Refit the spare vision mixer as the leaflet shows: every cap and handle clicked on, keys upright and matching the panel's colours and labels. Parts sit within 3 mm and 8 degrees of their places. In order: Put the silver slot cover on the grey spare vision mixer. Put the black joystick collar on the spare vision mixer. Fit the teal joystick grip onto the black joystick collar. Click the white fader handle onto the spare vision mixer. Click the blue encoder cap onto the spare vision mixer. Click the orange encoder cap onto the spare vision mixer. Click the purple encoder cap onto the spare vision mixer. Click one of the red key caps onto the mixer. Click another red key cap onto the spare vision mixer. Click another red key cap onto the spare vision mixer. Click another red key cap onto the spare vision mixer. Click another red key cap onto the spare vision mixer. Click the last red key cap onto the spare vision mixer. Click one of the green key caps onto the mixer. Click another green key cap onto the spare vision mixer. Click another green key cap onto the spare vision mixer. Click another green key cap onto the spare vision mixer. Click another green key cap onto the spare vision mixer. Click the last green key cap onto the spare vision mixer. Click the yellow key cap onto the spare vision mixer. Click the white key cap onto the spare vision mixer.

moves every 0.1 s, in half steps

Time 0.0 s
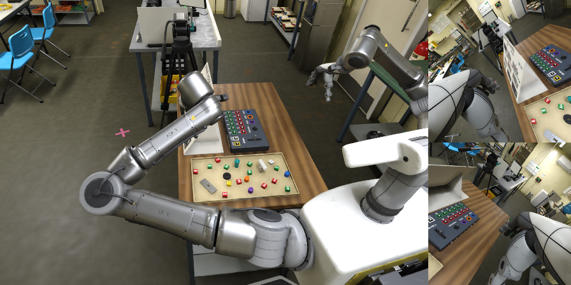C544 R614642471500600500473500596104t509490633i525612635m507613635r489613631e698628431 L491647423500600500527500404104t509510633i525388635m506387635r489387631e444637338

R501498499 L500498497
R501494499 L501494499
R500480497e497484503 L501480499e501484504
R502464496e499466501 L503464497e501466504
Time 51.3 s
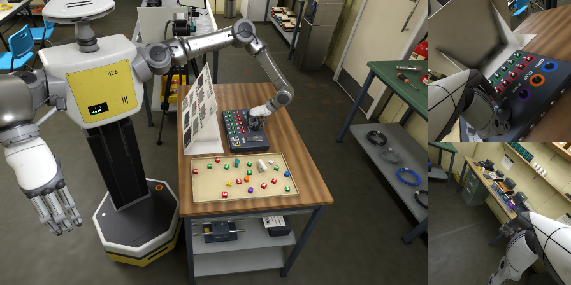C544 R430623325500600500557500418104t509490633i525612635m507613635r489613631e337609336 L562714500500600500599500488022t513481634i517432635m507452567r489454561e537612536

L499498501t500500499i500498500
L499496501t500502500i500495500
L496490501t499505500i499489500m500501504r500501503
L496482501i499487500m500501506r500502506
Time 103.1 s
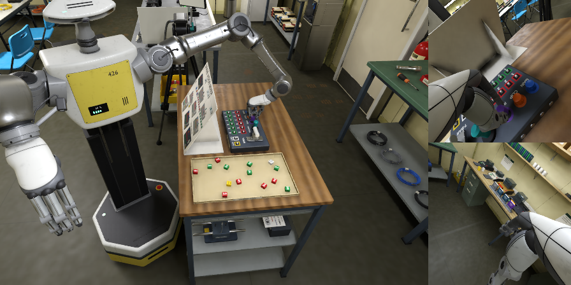C544 R430623325500600500557500418104t509490633i525612635m507613635r489613631e337609336 L562709515498600500599502487006t516465634i517435635m507451568r489453560e532608545

Lt505463483
L497498500t505463482
Lt505463482
Lt505463483
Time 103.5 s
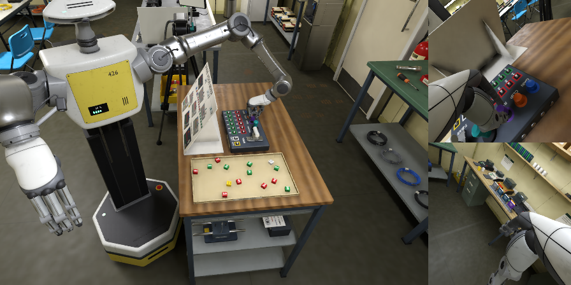C544 R430623325500600500557500418104t509490633i525612635m507613635r489613631e337609336 L562709515498600500599502487006t516465634i517435635m507451568r489453560e532608544

Lt505464483
L496500501499500499500t505464483
L496502501t505463483
L497504503t506463483
L499506501t506463483
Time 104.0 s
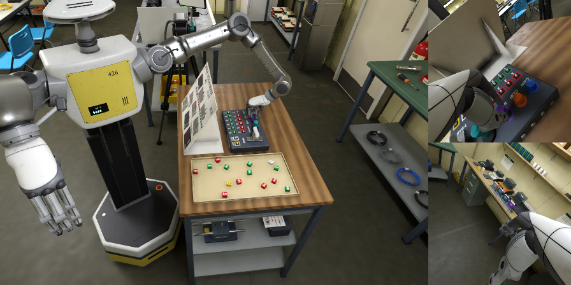C544 R430623325500600500557500418104t509490633i525612635m507613635r489613631e337609336 L561710515499600500599501487006t516465634i517435635m507451568r489453560e532608545

L497508500t506463483
L497506500t506463483
Lt506463483
Lt506463483
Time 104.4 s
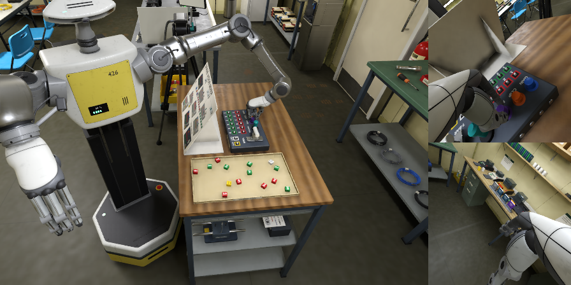C544 R430623325500600500557500418104t509490633i525612635m507613635r489613631e337609336 L561712515499600500599501487006t516465634i517435635m507451568r489453560e533609544

Lt506463483
Lt506463483
L497502500t506463483e505500493
L496508501t506463483
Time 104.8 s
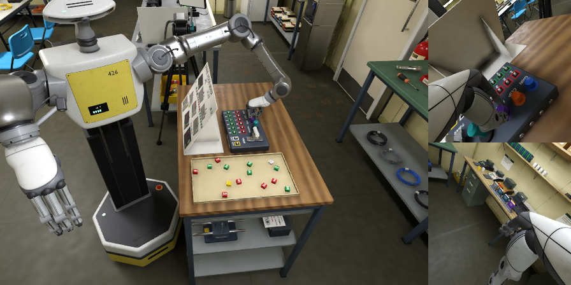C544 R430623325500600500557500418104t509490633i525612635m507613635r489613631e337609336 L561712515499600500599501487006t516465634i517435635m507451568r489453560e533609544

L496514501t506463483
L497516500t506463483
L497514500t506464483
L497514500t506464483
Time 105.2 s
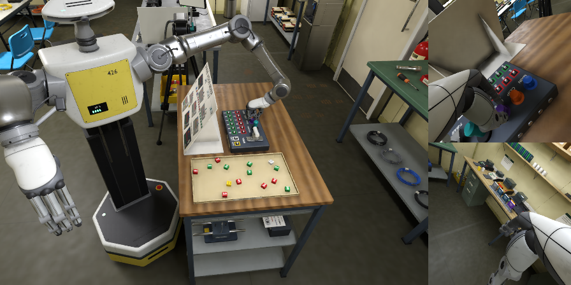C544 R430623325500600500557500418104t509490633i525612635m507613635r489613631e337608336 L561714515499600500599501487006t516465634i517435635m507451568r489453560e533610543

L497510500t506464483
L497502500t506464483
L497496500500500500500t506464483
L497490500t506464483
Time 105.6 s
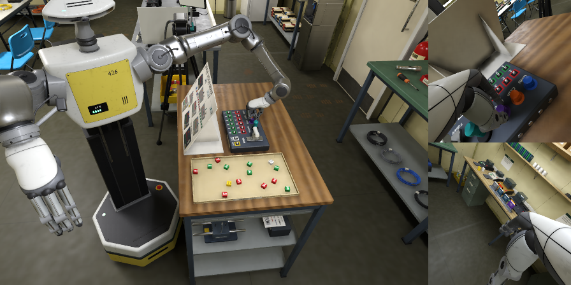C544 R430623325500600500557500418104t509490633i525612635m507613635r489613631e337609336 L561713515499600500599501487006t516465634i517435635m507451568r489453560e533610543

Lt506463483
L497494500t506463483
L497496500t506464483
Lt506463483
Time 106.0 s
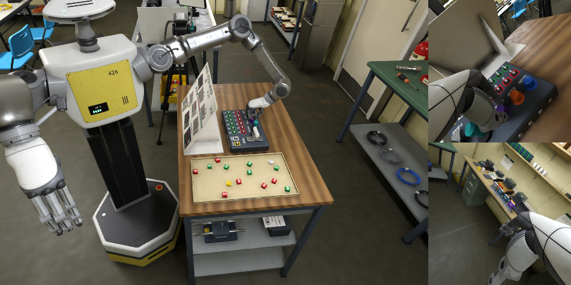C544 R430623325500600500557500418104t509490633i525612635m507613635r489613631e337608336 L561713515499600500599501487006t516465634i517435635m507451568r489453560e533609544

Lt506463483
Lt506463483
Lt506463483
Lt503480493i503519493
L497498500t500501500i500501500
Li500499500
L496496501
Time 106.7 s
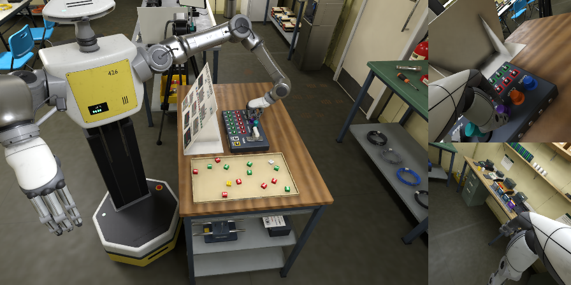C544 R430623325500600500557500418104t509490633i525612635m507613635r489613631e337608336 L561713515499600500599501487009t516467634i517433636m507451568r489453560e533609544

L497496500t500500499i500500499
L497494500i500500499
L497490500t499504500i499496500m500500501
L496484501t499508500i499492500m500499504r500502505
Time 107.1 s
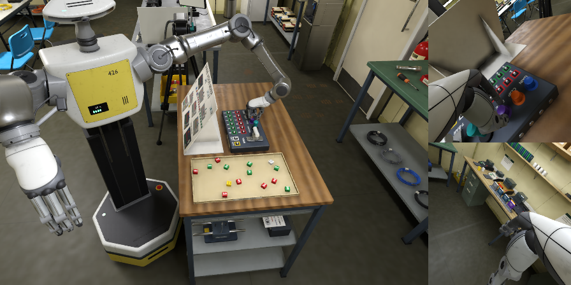C544 R430623325500600500557500418104t509490633i525612635m507613635r489613631e337608336 L561712515499600500599501487013t515469634i517430635m507451568r489453560e533609544

L496480501t498510501i499489500m500502507
L497478500t499507500i500493500m500504506r500501506
L500472492500506500500m500501506r500501506
L503460479500512500500m500500505r500501505
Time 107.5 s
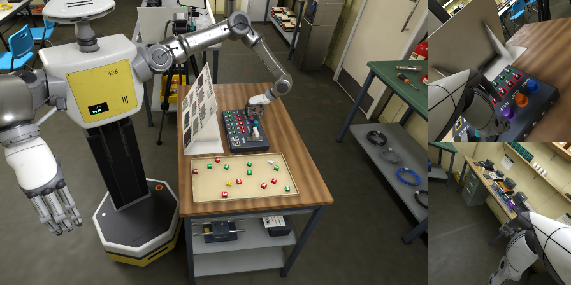C544 R430623325500600500557500418104t509490633i525612635m507613635r489613631e337608336 L562707513499600500599501484024t514478634i517421636m507453577r489455568e532607544

L507452459500524500500m500499504r500501504
L511450437500538500500r500501502
L511458423500548500500m500500501
L509466417501554499500t500499500m500500501
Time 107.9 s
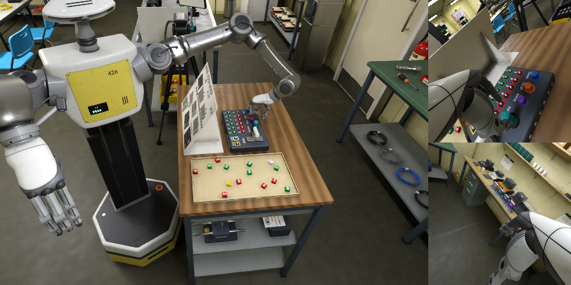C544 R430623325500600500557500418104t509490633i525612635m507613635r489613631e337608336 L564697500499600499590500457024t514478634i517421636m507453580r489457571e535608540

L502476415501558499500
L496482418500560500500
L492486422500560500500e526522439
L485490423501562499500e522512440
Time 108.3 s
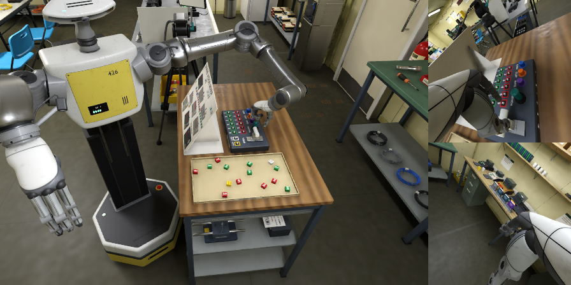C544 R430623325500600500557500418104t509490633i525612635m507613635r489613631e337608336 L565694483499600500563500422023t514477634i517421636m507453580r489457571e540612529

L476494428501562499500
L470498433500562500500
L464502438500562500500
L458504444500564500500
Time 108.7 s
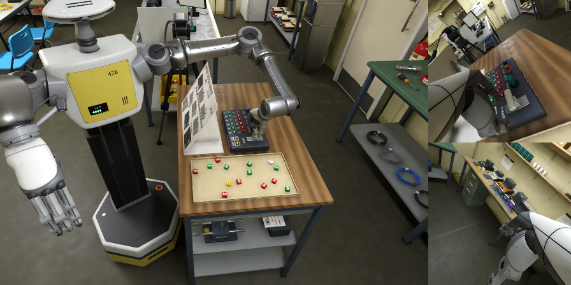C544 R430623325500600500557500418104t509490633i525612635m507613635r489613631e337608336 L559694468499600500521500402023t514477634i517421636m507453580r489457571e544614519

L452506449500562500500
L445510453499562499500
L439514458499562499500
L434516465500560500500
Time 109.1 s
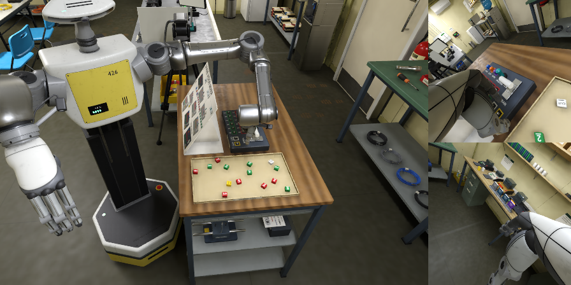C544 R430623325500600500557500418104t509490633i525612635m507613635r489613631e337608336 L547697458500600500474500403023t514477634i517421636m507453580r489457571e545616512

L428520470500560500500
L422524476500560500500
L419528481500558500500
L416534484500554500500
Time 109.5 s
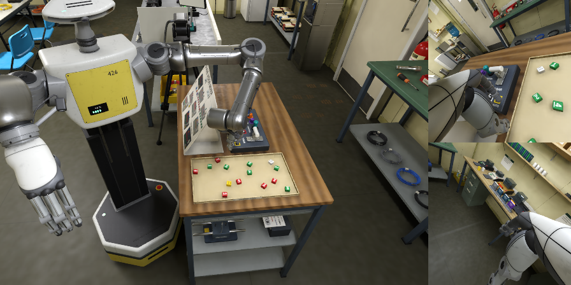C544 R430623325500600500557500418104t509490633i525612635m507613635r489613631e337608336 L531703453501600500436501423023t514477634i517421636m507453580r489457571e546620504

L420538488500550500500e504532448
L427544493499542501500e502520442
L444544497499532501500e499518448
L460542501501522501500e498524459
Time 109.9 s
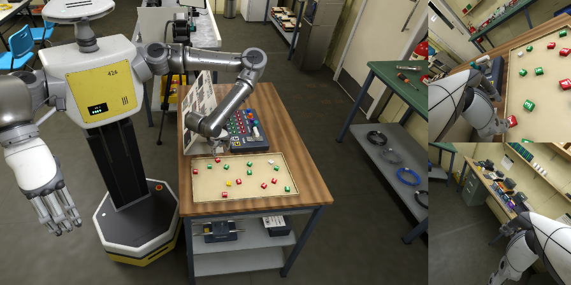C544 R430623325500600500557500418104t509490633i525612635m507613635r489613631e337608336 L517713451500600500416500445023t514477634i517421636m507453580r489457571e547626493

L476536503501514501500e497528476
L489526502
L496514501
L499504501
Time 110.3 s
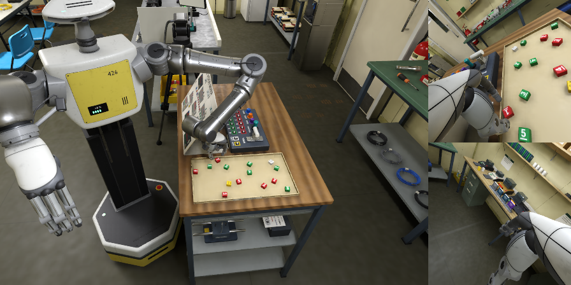C544 R430623325500600500557500418104t509490633i525612635m507613635r489613631e337608336 L515718451500600500414500449023t514477634i517421636m507453580r489457571e546630490

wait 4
L500500503
hold
hold
hold
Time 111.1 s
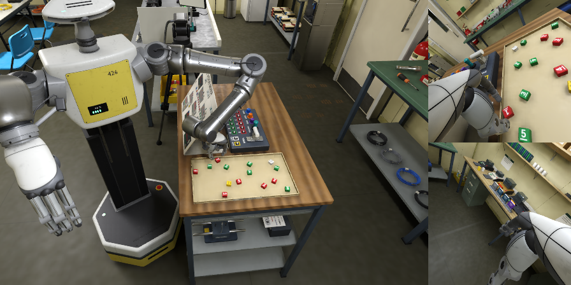C544 R430623325500600500557500418104t509490633i525612635m507613635r489613631e337608336 L515718451500600500414500448023t514477634i517421636m507453580r489457571e546630490

L501506499t500498501i499504500
L503514495500502500500t501496501i500505500
L502520496t501496500i500505500
L499518499t501494500i500506500
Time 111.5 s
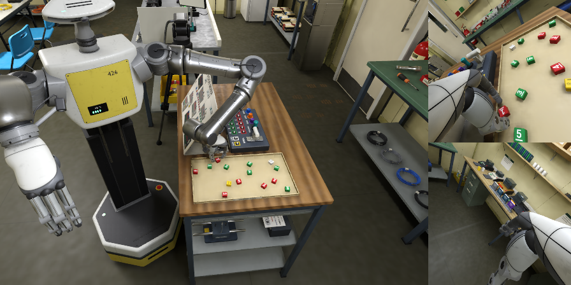C544 R430623325500600500557500418104t509490633i525612635m507613635r489613631e337608336 L516721450500600500414500449017t515473634i517426636m507453580r489457571e546632489

L499514501t501495500i500506500
L499508501t501496500i500506500
Lt501496500i501506500
Lt501496500i501506500
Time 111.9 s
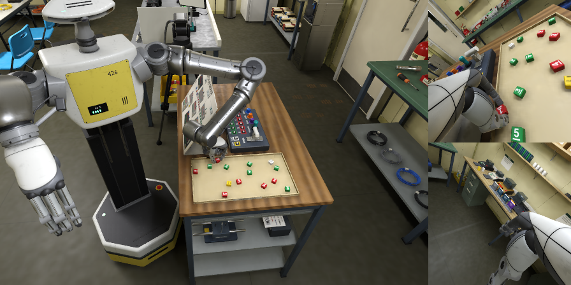C544 R430623325500600500557500418104t509490633i525612635m507613635r489613631e337608336 L516723450500600500414500449009t515468634i517433636m507453580r489457571e546634489

Lt501495500i501506500
Lt501493498i501508497
Lt502479493i503521492m500500497r500500497
L499496501t504467485i506532483
